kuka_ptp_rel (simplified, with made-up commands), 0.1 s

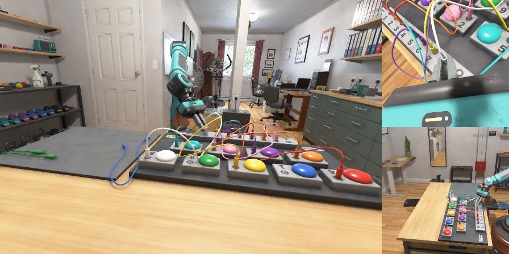R joints -26 -21 136 50 37 106, 437 298 73, 30 66 -69, 91 -42 0, 11. Base. Camera 1115 511 289, -89 -35 -29, -38 92 3

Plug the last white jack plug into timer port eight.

PTP_REL {A1 -0.01, A2 0.15, A3 0.25, A4 0.43, A5 -0.26, A6 -0.53}
GRIP(0.0)
